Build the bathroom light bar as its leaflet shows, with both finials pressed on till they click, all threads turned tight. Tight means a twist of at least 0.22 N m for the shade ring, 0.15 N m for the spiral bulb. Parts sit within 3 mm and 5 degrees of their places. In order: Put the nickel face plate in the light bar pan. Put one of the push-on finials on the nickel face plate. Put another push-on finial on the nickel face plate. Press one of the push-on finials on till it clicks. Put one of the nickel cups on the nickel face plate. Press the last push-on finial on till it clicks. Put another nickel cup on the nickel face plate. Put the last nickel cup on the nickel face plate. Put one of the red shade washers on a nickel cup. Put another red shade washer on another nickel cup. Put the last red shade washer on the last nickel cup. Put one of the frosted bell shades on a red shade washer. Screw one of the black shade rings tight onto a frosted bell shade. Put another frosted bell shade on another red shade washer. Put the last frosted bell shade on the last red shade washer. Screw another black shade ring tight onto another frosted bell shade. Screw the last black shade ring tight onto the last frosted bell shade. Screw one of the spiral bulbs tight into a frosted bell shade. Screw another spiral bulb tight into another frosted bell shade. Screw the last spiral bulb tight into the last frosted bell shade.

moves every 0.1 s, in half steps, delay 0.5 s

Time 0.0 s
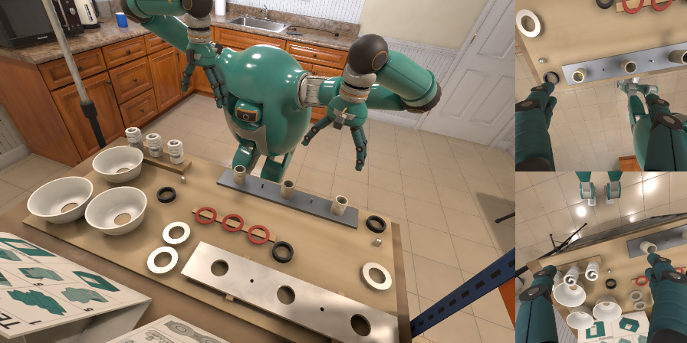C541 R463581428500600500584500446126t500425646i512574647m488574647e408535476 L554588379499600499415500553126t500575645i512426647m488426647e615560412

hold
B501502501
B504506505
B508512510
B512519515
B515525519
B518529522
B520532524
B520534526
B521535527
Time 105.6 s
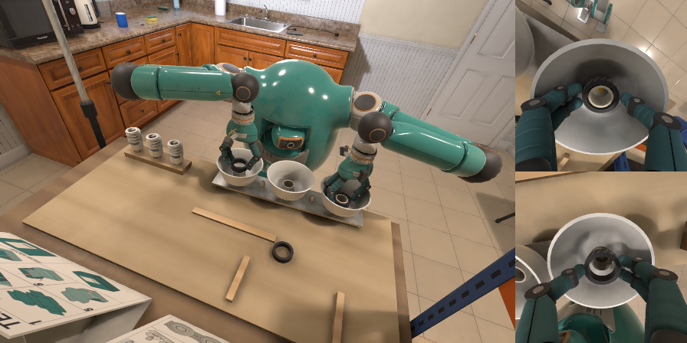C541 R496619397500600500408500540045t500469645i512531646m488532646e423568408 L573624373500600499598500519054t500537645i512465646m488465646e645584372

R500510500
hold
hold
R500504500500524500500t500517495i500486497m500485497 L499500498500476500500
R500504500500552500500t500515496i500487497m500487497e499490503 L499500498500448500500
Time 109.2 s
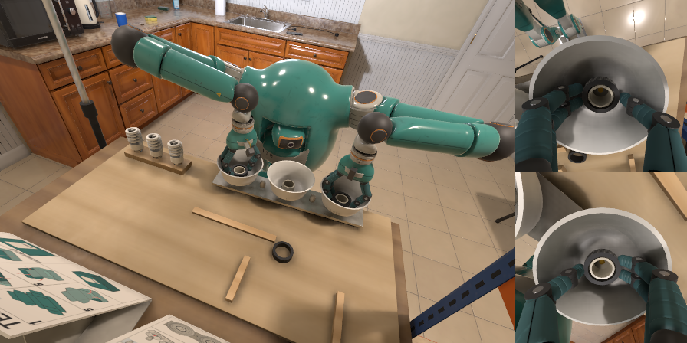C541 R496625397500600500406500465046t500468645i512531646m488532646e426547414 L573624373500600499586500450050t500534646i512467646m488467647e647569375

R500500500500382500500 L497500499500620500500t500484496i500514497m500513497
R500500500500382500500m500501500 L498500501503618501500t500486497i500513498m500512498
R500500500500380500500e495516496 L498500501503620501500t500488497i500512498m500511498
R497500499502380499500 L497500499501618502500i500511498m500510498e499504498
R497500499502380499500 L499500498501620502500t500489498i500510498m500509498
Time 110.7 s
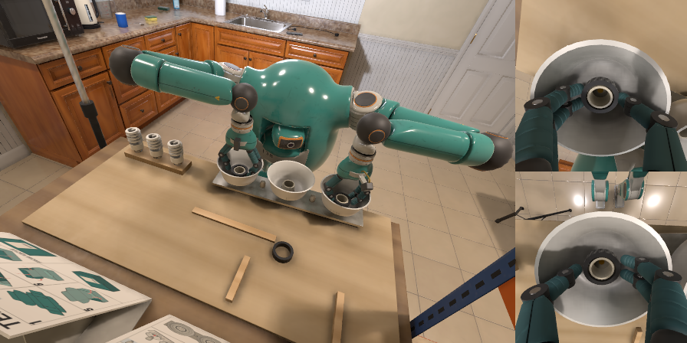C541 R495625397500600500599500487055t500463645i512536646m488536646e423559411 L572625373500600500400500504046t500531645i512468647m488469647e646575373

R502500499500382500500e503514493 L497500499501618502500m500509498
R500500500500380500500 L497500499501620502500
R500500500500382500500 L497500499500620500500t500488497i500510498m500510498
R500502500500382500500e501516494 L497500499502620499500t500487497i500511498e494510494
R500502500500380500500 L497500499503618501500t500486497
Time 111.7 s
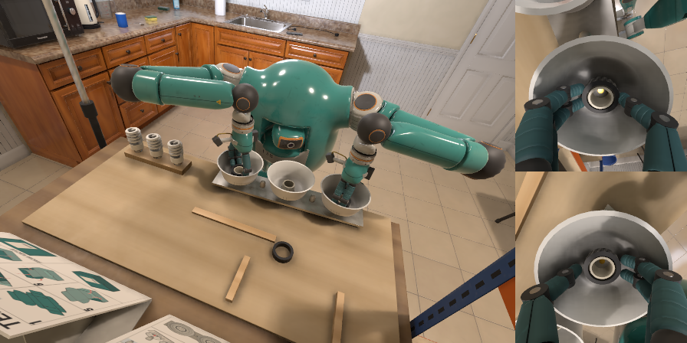C541 R496625397500600500450500587055t500463645i512536646m488536646e422568408 L573625373500600500564500577046t500532645i512469646m488470646e645581372

Rt500517496i500488498m500488498 L500500500t500502500m500496500
Rt500520494i500485497m500485497 Lt500502499
Rt500517495i500486497 Li500497500
Rt500518495i500485497m500485497
R500500500500506500500t500515496i500487497m500487497 L500500500500494500500
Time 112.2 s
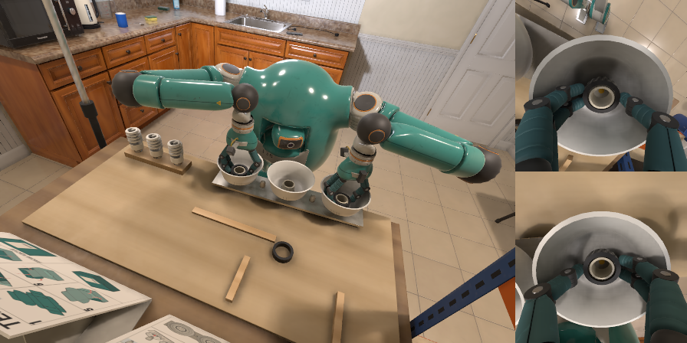C541 R496625397500600500404500529048t500467646i512533646m488533646e423572407 L573625373500600499599500513049t500535646i512468646m488469647e644585372

R500500500500528500500t500513497i500489498m500488498 L500500500500472500500
R500500500500554500500t500512497i500490498m500489498 L500500500500446500500
R500500500500584500500t500511497m500490498e500482504 L500500500500416500500i500498500
R500500500500606500500i500491499 L498500501500394500500
R500500500500618500500t500510498m500491499 L498500501499382498500e503484501
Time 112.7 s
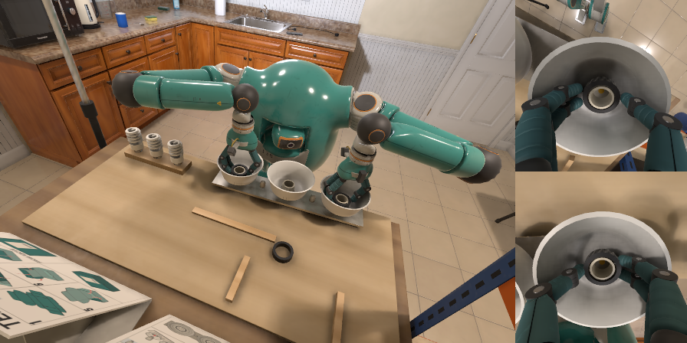C541 R496625397500600500404500529045t500470645i512531646m488532646e423572407 L573625373500600499599500513054t500537645i512466646m488465647e644585372

R500500500500620500500 L498500501499380498500
R500500500500618500500i500491498 L500500500499382498500
R500500500500620500500e500478507 L499500498498380501500
R500500500500620500500i500493499 L499500498498380501500
R500500500498618501500t500510498m500493499 L500500500499382498500e504484502
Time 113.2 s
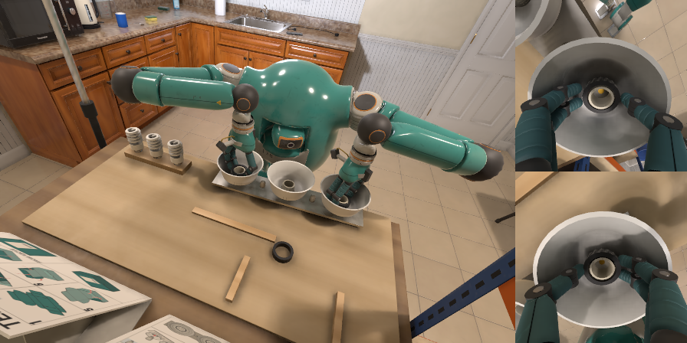C541 R496625397499600500437500578046t500469645i512531646m488532646e423569408 L573625373500600500575500567055t500537645i512465646m488465647e645583372

R500500500500620500500t500509498 L500500500499380498500i500499500
R500500500500620500500i500494499 L499500498499380498500
R500500500500620500500e500480507 L500500500500380500500
R500500500500620500500 L502500499498380501500i500501500
R501500502498620501500 L502500499497380499500
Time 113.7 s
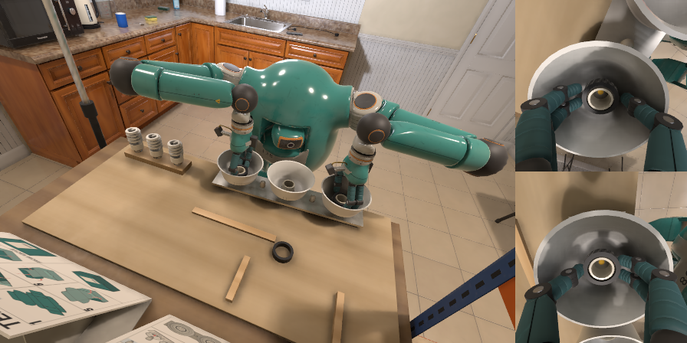C541 R496625397500600500542500591046t500468646i512531647m488531647e422564409 L572625373500600500473500596055t500537645i512465646m488465647e645579373

R501500502501620502500 L499502498499380498500
R500500500500618500500e505480504 L499500498499382498500e498484501
R500500500500620500500 L502500499499382498500t500500501
R501500502500620500500 L502500499497382499500
R500500500500620500500 L500500500497380499500m500499500
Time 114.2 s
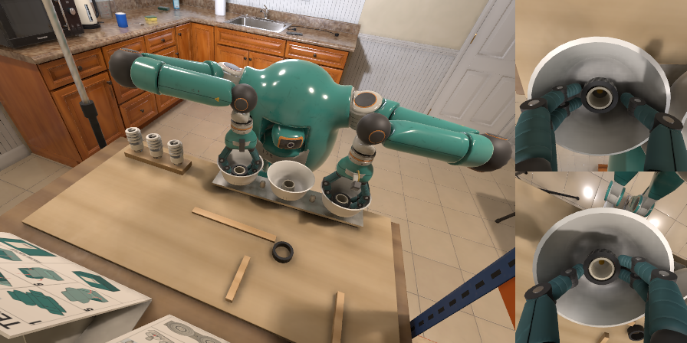C541 R495625397500600500600500502046t500468646i512531647m488531647e423560411 L572625373500600500402500518056t500537645i512464646m488465647e646576373

R500500500501618502500e509478504 L500500500499380498500
R502500499501620502500 L502500499500380500500
R502500499500620500500 L502500499498380501500
R500500500500620500500 L501500502497380499500e503484505
R500502500500618500500 L501500502499382498500
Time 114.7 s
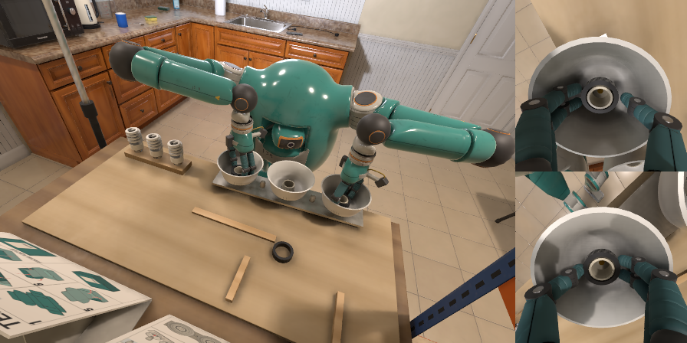C541 R496626397500600500546500411046t500468646i512531647m488531647e423555412 L572625373500600500440500420055t500537646i512465646m488465647e646573374

R502500499500614500500t500506499i500496499m500495499e509476506 L501500502499386498500t500495500i500505500m500505500
R502500499500592500500t500502500i500499500m500499500 L500500500500408500500
R500500500500560500500t500499500i500501500m500501500 L500500500500440500500t500495500m500505500
R500500500500508500500t500498500i500502500m500502500 L500500500500492500500t500495499
R500500500500456500500t500496500i500503500m500503500 L500500500500544500500t500487496i500508498m500508498
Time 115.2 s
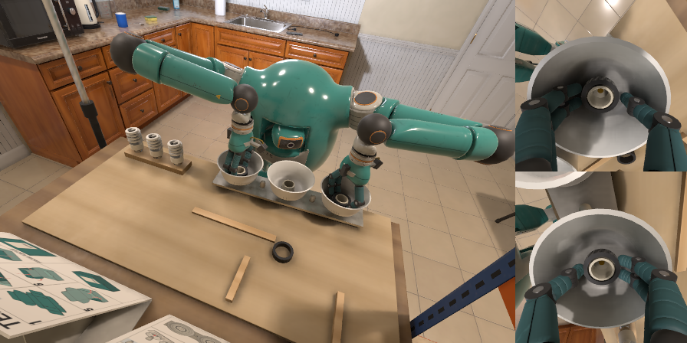C541 R496626397500600500441500419046t500468646i512531647m488531647e425551413 L572625373500600500546500411055t500537646i512465646m488464647e646571375

R500500500500416500500i500504500m500503500 L500500500501584502500t500480494i500514497m500514497
R498500501500392500500t500497500i500503500 L499500498501608502500t500482495
R498502501500382500500e495514496 L497500499500618500500t500482495i500515497m500515497e497506495
R498502501500380500500 L497500499500620500500t500483496i500514497m500514497
R500500500500380500500 L497500499503620501500t500484496i500513498m500513497
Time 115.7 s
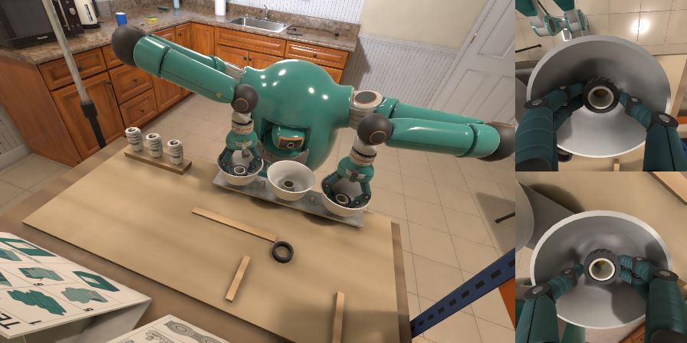C541 R496626397500600500406500467050t500466646i512533647m488534647e426548414 L573625373500600500588500452048t500533646i512468646m488468647e647570375

R500500500502382499500 L497500499503618501500t500485497i500512498
R499500498502380499500e496514498 L498500501501620502500t500486497i500511498m500512498e500502500
R497500499500382500500 L498500501501620502500t500487497m500511498
R498500501500380500500 L500500500500620500500t500488497i500511498
R500500500500382500500 L499500498500618500500i500510498m500511498
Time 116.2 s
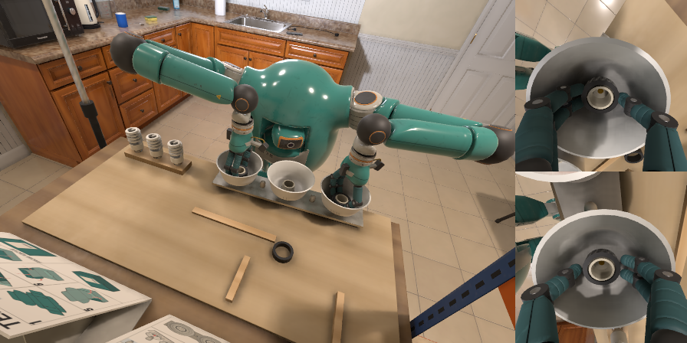C541 R496626397500600500469500405056t500463646i512536647m488536647e425552413 L572625373500600500516500401045t500531645i512469646m488469646e646571375

R499500498500382500500e497512495 L497500499501618502500t500489498m500510498
R499500498500382500500 L500500500503618501500
R501502497502380499500 L500500500503620501500
R501502497502380499500e499516494 L499500498500620500500e496506498
R500500500500380500500 L499500498501620502500i500509498
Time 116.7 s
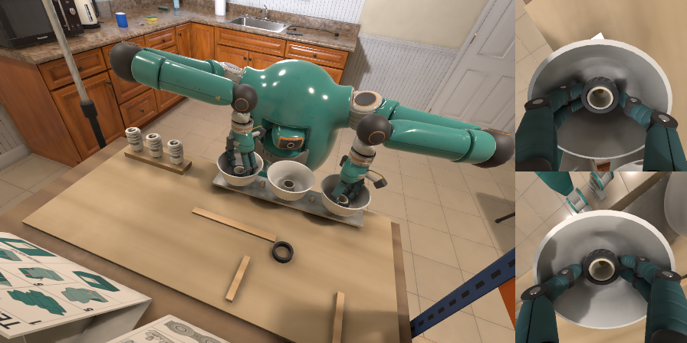C541 R496626397500600500571500430056t500463646i512536647m488536647e423557411 L572625373500600500418500442046t500531645i512469646m488468647e646574374

R500498500500380500500 L499500498501620502500t500490498
R500502500500380500500e497518495 L499500498501620502500m500509498
R501502497500380500500 L497500499501620502500e499508498
R502500499500382500500 L497500499501618502500
R502498499499382498500 L497500499500620500500
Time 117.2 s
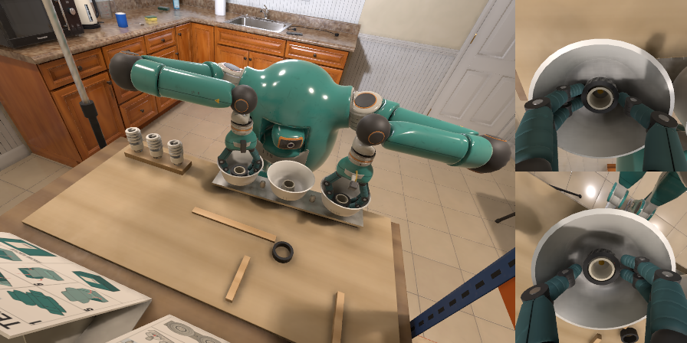C541 R496626397500600501595500533056t500463646i512536647m488536647e422561410 L572625373500600500412500547046t500531645i512469646m488468647e646577373

R500502500500382500500e500514496 L497500499500620500500
R500502500500380500500 L497500499503620501500
R500500500500380500500 L497500499503620501500e498510497
R498500501500386500500t500505500i500495500m500495500 L497500499501614502500t500492498i500505499m500506499
R498500501500408500500 L497500499500592500500t500497500i500501500m500502500
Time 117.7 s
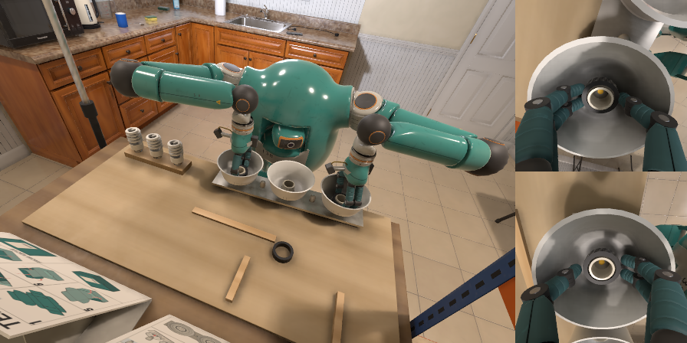C541 R496626397500600500512500599056t500463646i512536647m488536647e423566409 L573626373500600500504500600046t500532646i512469646m488469647e646580373

R501500502500436500500t500505500i500495500m500495500e501504497 L500500500500566500500t500501500i500499500m500499500
R500500500500466500500t500506499i500496499m500496499 L500500500500534500500t500502500i500497500m500497500
R500500500t500513497i500489498m500490498 Lt500503500i500496500m500496500
Rt500520494i500484496m500485496 Lm500496500
Rt500518495i500486497m500487497
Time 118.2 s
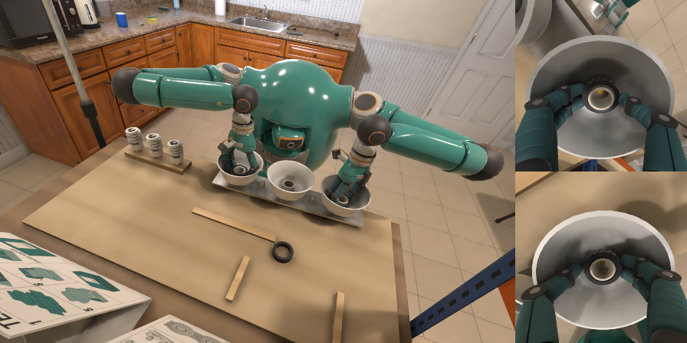C541 R496626397500600500417500556054t500464646i512535647m488535647e422571407 L573626373500600500591500542046t500533646i512470646m488469646e645583372

Rt500516496 Li500498500m500496500
Rt500514497i500488498m500489498 Li500498500
R500498500500508500500t500512497i500489498m500490498 L497500499500494500500i500498500m500496500
R500498500502530499500t500511497i500490498m500491498 L497500499500472500500i500498500
R500498500502556499500t500511498m500491499 L498500501500446500500
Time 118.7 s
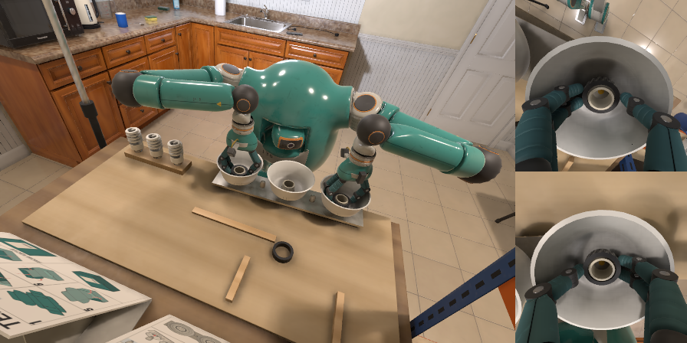C541 R496626397500600500404500529045t500469645i512532646m488531646e423571407 L573626373500600500599500513053t500537646i512466646m488466647e645585372

R500498500500586500500 L498498501500416500500i500497500e502484503
R499500498498608501500t500510498 L499500498500394500500m500496500
R499500498500618500500i500491499m500492499 L499500498500386500500
R500500500500620500500t500509498i500492499m500493499e499482506 L498500501499386498500t500501499
R500500500500620500500 L498500501499386498500
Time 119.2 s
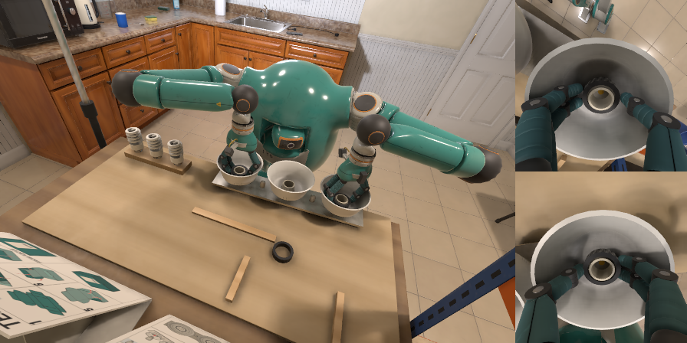C541 R496626397500600501410500543046t500469645i512532646m488531646e423571407 L573626373500600500596500527054t500537646i512466646m488465647e645584372

R500500500500620500500t500508498i500493499m500494499 L500502500499388498500
R500500500500620500500e500480504 L500502500500386500500t500502500e503486505
R500500500501620502500 L500500500500386500500t500503500
R500500500501620502500 L500500500499386498500m500498500
R498500501500620500500t500509498 L499502498499388498500
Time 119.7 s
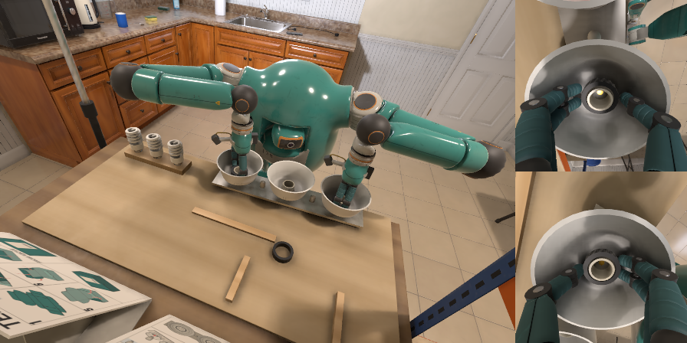C541 R496626397500600500490500599046t500468646i512532647m488531647e422567409 L572626374500600500531500595055t500536645i512465646m488463646e645581372

R498500501498620501500t500510498e500480507 L499502498497386499500t500503501e502486503
R500500500500618500500i500493499 L501502497497386499500t500504501
R501500502500620500500m500493499 L501502497499386498500m500499500
R501500502501620502500e506480501 L502502499499394498500t500496500i500503501m500504500
R501500502501618502500 L502502499499416498500t500495500i500499501m500505500
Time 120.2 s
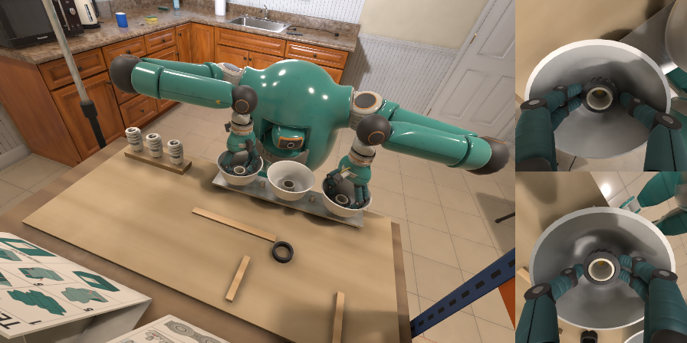C541 R496626397500600501585500553046t500468646i512532647m488531647e423563410 L572626373500600501432499574055t500536645i512465646m488463646e645578373

R501500502500620500500 L500502500499448498500t500495500m500505500
R501500502500620500500e501482506 L498500501500498500500t500495500i500499500m500505500
R501500502500620500500 L498498501500546500500t500498500i500502500m500501500
R503500501501620502500t500508499m500494499 L501500502502584499500t500491498i500509499m500507499
R502500499501618502500e507480503 L500500500502606499500t500483495i500515497m500513497e501504497
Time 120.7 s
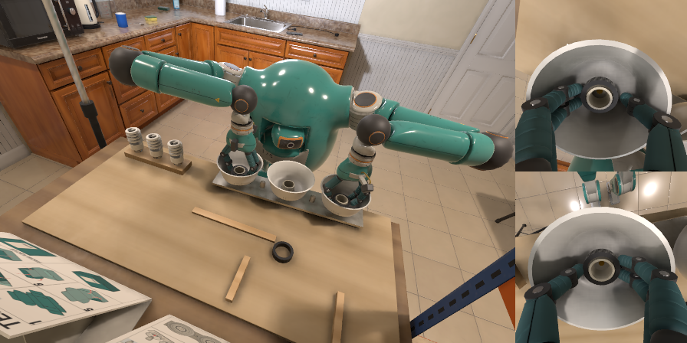C541 R496626397500600500585500447046t500468646i512532647m488531647e423558411 L572626373499600500402499481053t500536646i512466647m488465647e646575374

R502500499500618500500i500494499 L500500500501614502500t500479493i500517496m500517496
R502500499500620500500t500507498m500495499 L500500500501616502500
R502500499500620500500i500495499 L500500500501616502500t500479494i500517496m500518496
R502500499500612500500t500504499i500496499m500497499e508480505 L499498498501616502500
R502500499500590500500t500501500i500499500m500499500 L499498498501616502500
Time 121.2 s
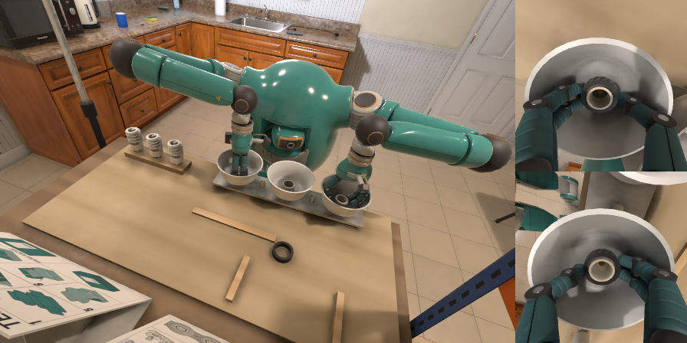C541 R496626397500600500490500400046t500468646i512532647m488531647e424554412 L572626373500600500401500511046t500531645i512467647m488468647e645576373

R502500499500556500500t500499500i500501500m500501500 L499500498501616502500e500506500
R500500500500504500500t500497500i500502500m500502500 L497500499503616501500
R498500501500456500500t500496500i500503500m500503500 L497498499503610501500
R498500501500416500500t500496500i500503500m500503500 L497498499501588502500
R498500501500394500500i500502500e497516495 L496498500501562502500
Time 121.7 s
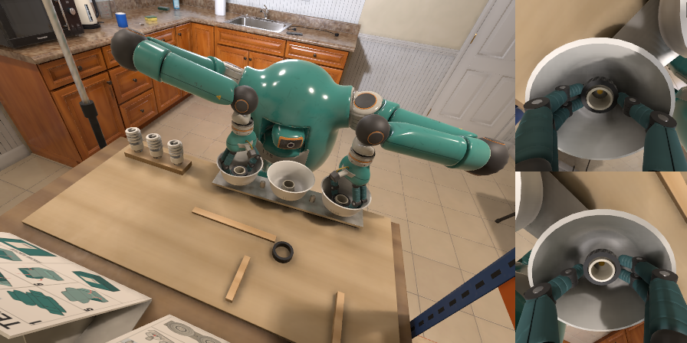C541 R496626397500600500408500460047t500468646i512532647m488532647e426549413 L573626374500600500463500593045t500530645i512468647m488469647e645579373

R498500501500388500500 L496498500503538501500
R498502501502388499500e493514497 L497498502503520501500
R497502499502386499500t500499500 L497498502500510500500
R497500499499386498500t500498500i500501500
R498500501499386498500e496516498
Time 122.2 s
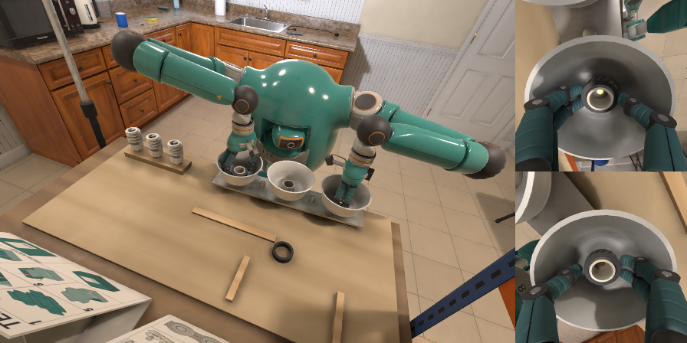C541 R496626397500600500430500428055t500463646i512536647m488536647e425551413 L573626373500600499556500583045t500531646i512468646m488470647e645582372

R498500501500386500500i500502500
R499500498500386500500
R499502498500386500500m500501500e495514496
R500502500500388500500
R500500500500386500500t500498501
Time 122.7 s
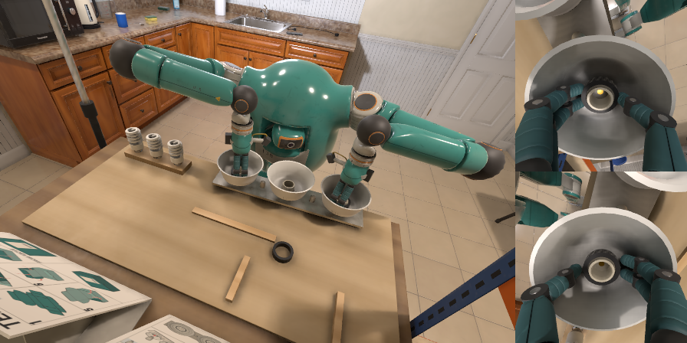C541 R496626397500600500518500402056t500463646i512536647m488536647e424554412 L573626373500600500563500578045t500531646i512469646m488470647e645582372

R500500500500386500500i500503500e497516495
R500502500500392500500t500505500i500495500m500495500
R500502500500414500500
R500500500500442500500t500506499e499504498
R498500501500470500500t500507499i500495499m500495499
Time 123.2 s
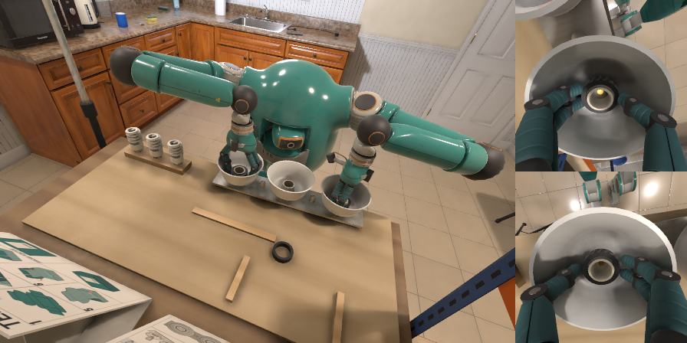C541 R496626397500600500595500468056t500463646i512536647m488536647e423558411 L573626373500600500563500577045t500531646i512469646m488470647e645582372

R498500501t500514497i500490498m500490498
Rt500519494i500486496m500486496
Rt500516495i500488497m500488497
R500500500500508500500t500517495i500487497m500486497 L497498502501506502500
R500498500500528500500t500519494i500485496m500485496 L498498501503520501500
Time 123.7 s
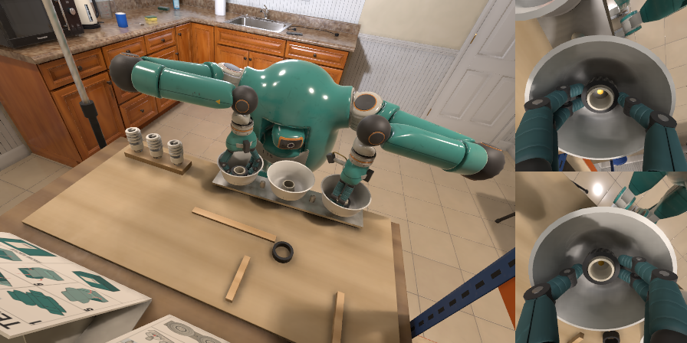C541 R496626397500600500590500544048t500467646i512532647m488531647e423562410 L573626373500600500563500577045t500531646i512469646m488470647e645582372

R498498501500554500500t500520494 L498498501502530499500e499498498
R498498501500586500500 L497498502500526500500
R498498501500608500500 L497498502500516500500
R501498502500614500500e505480504 L498498501500510500500
R501498502500606500500
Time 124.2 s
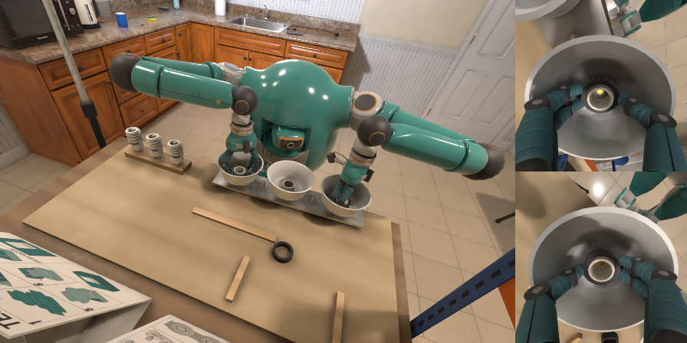C541 R496627397500600500592500540045t500468645i512530646m488530646e423562410 L573626373500600500566500575045t500531646i512469646m488470647e646582373

R501498502500578500500
R501498502500550500500
R501498502500540500500
R501498502500538500500
R501498502500538500500
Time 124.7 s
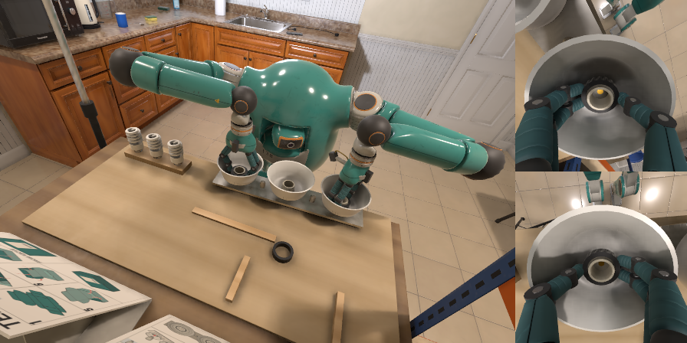C541 R495627397500600500585500447045t500468645i512530646m488530646e423558411 L573626373500600500576500565045t500531646i512469646m488470647e646582373

R501498502500538500500
R501498502500538500500
R501498502500538500500e506490501
R501498502500538500500
R501498502500538500500 Lt500478493i500515497m500516496
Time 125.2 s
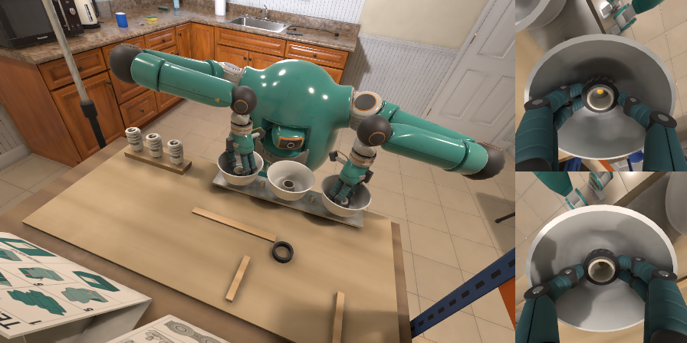C541 R495627397500600500559500420045t500468645i512530646m488530646e423557412 L573626373500600500576500566045t500531646i512469646m488470647e646582373

R500498500500538500500
R500498500500548500500
R503498501500576500500e507482503
R503498501500594500500
R502498499500584500500
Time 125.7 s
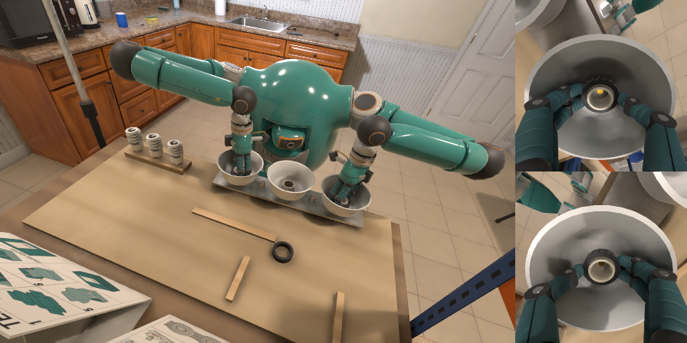C541 R496627397500600500527500404045t500468645i512530646m488530646e423555412 L573626373500600500576500566045t500531646i512469646m488470647e646582373

R502498499502564499500
R502498499500538500500
R500498500500520500500
R500498500
hold
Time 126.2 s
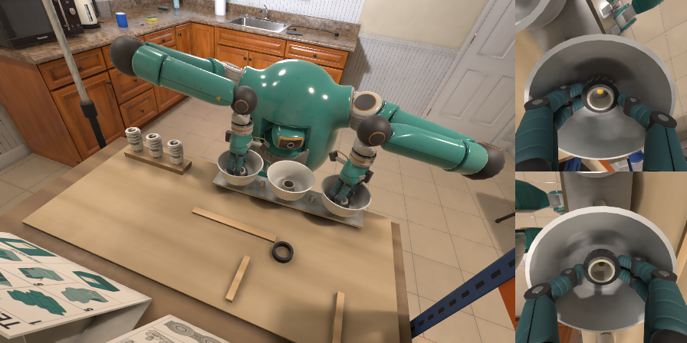C541 R496627397500600500464500407045t500468645i512530646m488530646e424553412 L573626373500600500576500565045t500531646i512469646m488470647e646582373

R500498500500504500500
hold
hold
hold
hold
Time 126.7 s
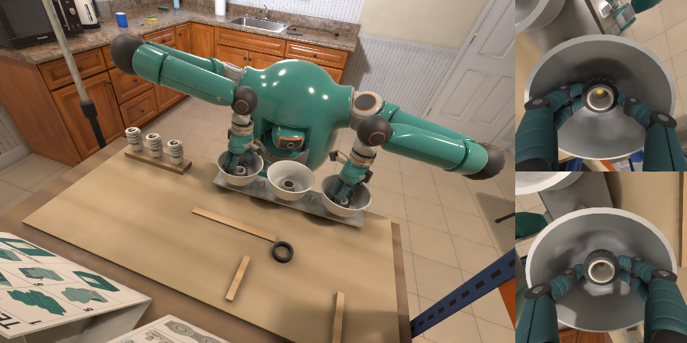C541 R496627397500600500443500418045t500469645i512530646m488530646e425552413 L573626373500600500576500564045t500531646i512469646m488470647e646582373

hold
R500496500
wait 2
Rt500513497i500490498m500490498 Lt500485496i500509499m500511498
R500494500t500503500i500498500m500498500 Lt500497500i500502500m500503500
Rt500499500i500501500m500501500 L497496502t500501500i500499500m500499500
R500492500t500498500i500502500m500502500 L497494502t500502500i500498500m500498500
R498478501t500497500i500503500m500503500 L499476503t500503500i500497500m500497500
R498456501t500497500i500503500 L500452500t500503500i500496500m500496500
R497428502500498500500i500503500m500503500 L499422498502498499500t500503500i500498500e490458495
R490412504500490500500e491462539 L493406493502488499500t500503500i500498500m500497500e482440494
R456432516500460500500e464484560 L475432478500456500500t500505500i500496500m500495500e468448487
R418464527500428500500e436516582 L454468460499424498500e457460477
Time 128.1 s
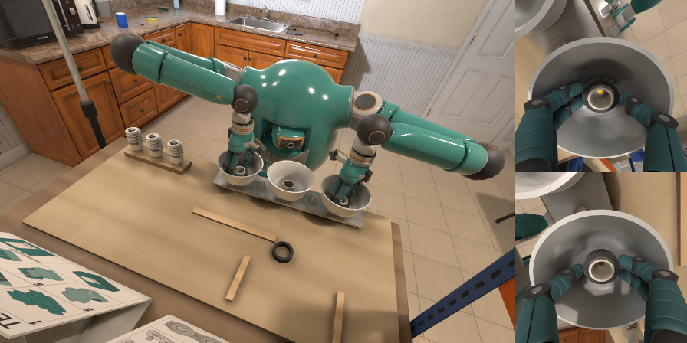C541 R496625397500600500442500419050t500466645i512532647m488533647e425551413 L573625373500600500577500564050t500534646i512467647m488467647e645582372

R397488531502412499500e426534597 L442492451499408498500e448476466
R397494531502410499500e436534606 L442498451497406499500i500498500e445488468
R401494531500410500500 L447502453497408499500e447492472
R403494530498412501500 L448504454497408499500
R406494530498414501500 L448510454497410499500
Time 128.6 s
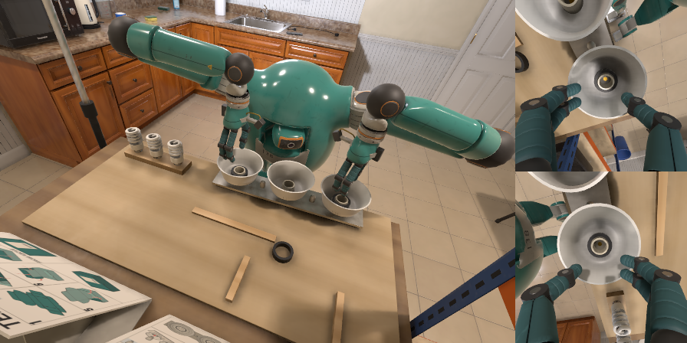C541 R489608399500600499460500408055t500463645i512535647m488536647e421545422 L569607370500600500561500580060t500539646i512463647m488462647e641571370

R407494529501414502500 L447516455496412500500
R406498527501416502500 L449530456497414499500
R408498526498416501500 L450540458497414499500
R408498526498416501500 L450546458497416499500
R409500528498416501500 L449548456497416502500
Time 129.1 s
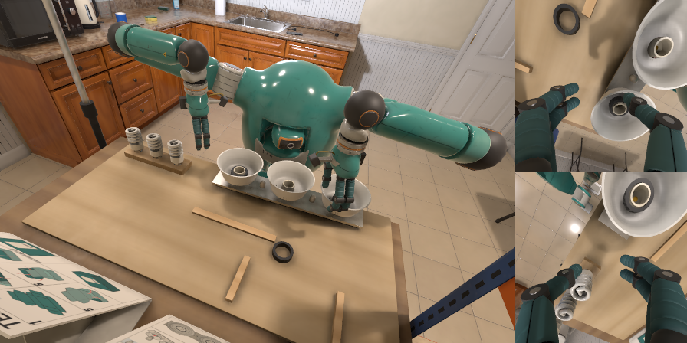C541 R462606408501600499540499408055t500463645i512535647m488536647e404554452 L554607357500600501478499598063t500541646i512460647m488460647e626567362

R407502529498418501500 L450548458497416502500e455514488
R406500527499416503500 L454546460497420499500e451510490
R406500527499416503500 L456542464497428499500
R410502525498418501500 L466534472498444501500
R417504526498424501500 L480524482498462501500
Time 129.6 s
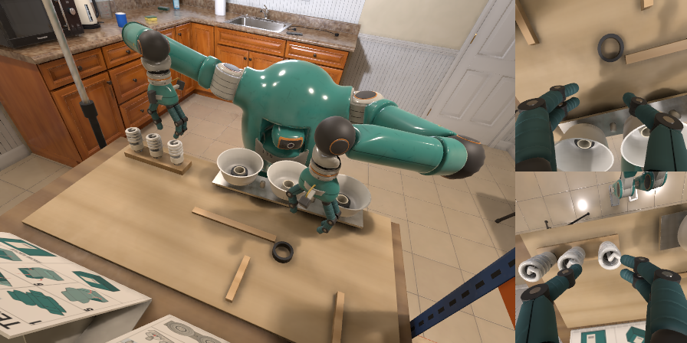C541 R436605416501600500593499462055t500463645i512535647m488536647e404559480 L540617345501600501415500552063t500541646i512460647m488460647e613570357

R439504519499442503500 L492510491498482501500
R462504512501464502500 L498502497
R482502504501482502500
Re498508501
R500500500
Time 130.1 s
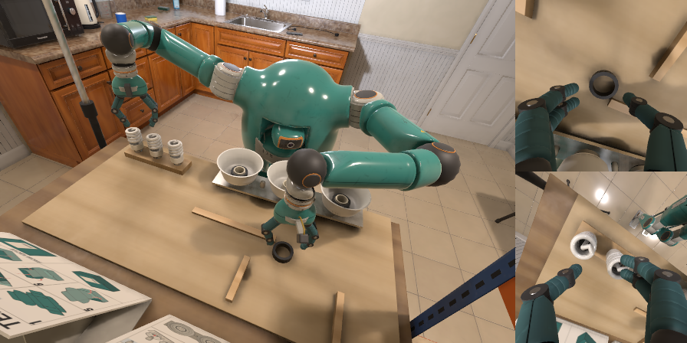C541 R409606425501600500591499543055t500463645i512535647m488536647e409562498 L529628335500600501401500488063t500541646i512460647m488460647e600575354

hold
hold
hold
hold
hold
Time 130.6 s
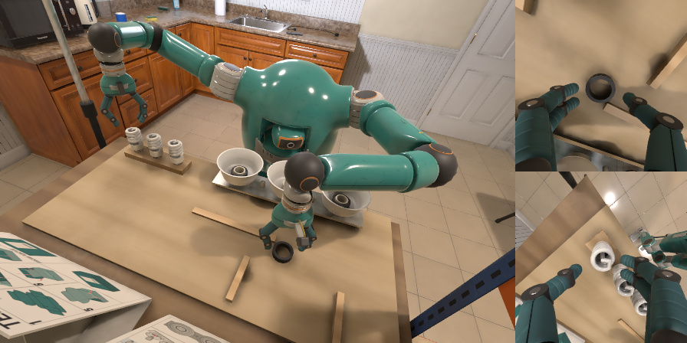C541 R404606426500600500582500557055t500463645i512535647m488536647e409562499 L528629334500600500401500486063t500541646i512460647m488460647e599575354

hold
R500502500
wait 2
R500504500 L500504500
R503524501 L498516501
R503550501 L498530504t500496500i500504500m500504500
R503572501 L498536504t500489500i500511500m500511500
R502586499t500504500i500496500m500496500 L498532501t500494499i500504499m500504499
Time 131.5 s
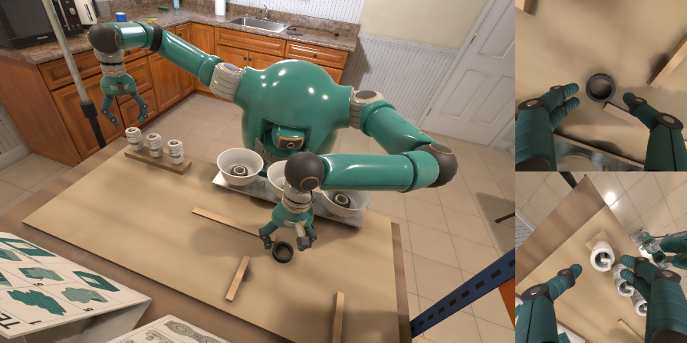C541 R404606426500600500582500557055t500463645i512535647m488536647e409563499 L528628334500600500401500486063t500541646i512460647m488460647e599575354

R500574500t500512500i500488500m500488500 L500520500i500502500m500502500
R500554500t500505499i500496499m500496499e498506501 L500506500t500497499i500502500m500502500
R501528502t500502500i500498500m500498500 Lt500488498i500509499m500509499
R500508500t500502500i500499500m500498500 Lt500481495i500515497m500515497
Rt500510498i500492499m500492499 Lt500479494i500517496m500517496
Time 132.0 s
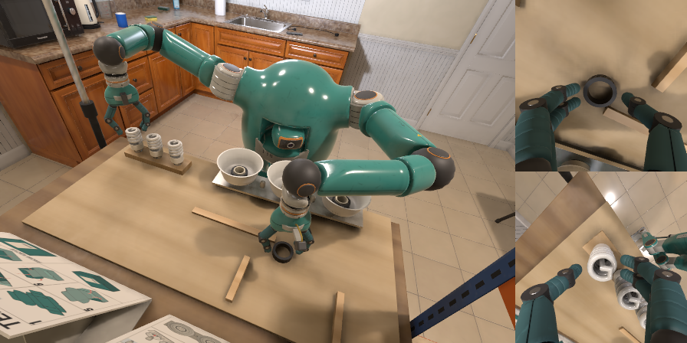C541 R404619426500600501582500557055t500464646i512535647m488536647e410562500 L528635335500600500401500486051t500534646i512466647m488466647e599579353

R500500500t500503500i500497500m500497500 L500496500i500516496
Rt500503500i500498500m500497500 L500480500t500479494i500517496m500518496
Rt500510497i500493498m500492498 L499458503500496500500
Rt500518494i500487496m500486496 L501432513500480500500
R500498500t500519493i500485496m500484495 L503416528499462498500
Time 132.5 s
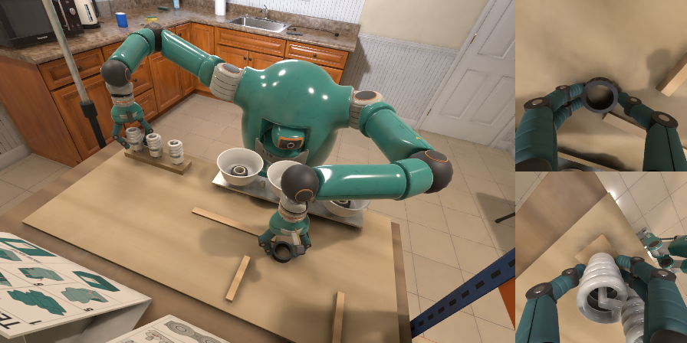C541 R404629427500600500582500557041t500471645i512529646m488529647e410563500 L528636335500600500401500486046t500531645i512468647m488468647e599579353

R500486500t500520493i500484496m500483495 L506410548497440499500
R500474500 L508414563497420499500
R500468500 L510422569500410500500e514440515
R500472500 L511434571500408500500e509444515
R500484500 L510460569500410500500e513460513
